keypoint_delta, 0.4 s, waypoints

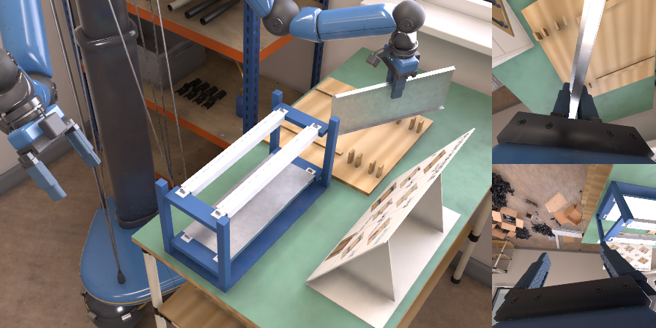R -299 705 721, 51 80 -30, 37 11 92, 94. L 395 867 1215, 5 100 8, -30 -6 95, 18. Camera 1070, 1 68 73, 100 -1 0

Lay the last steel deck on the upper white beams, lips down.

R500501501498499499501499498 L459485515539495498506497533
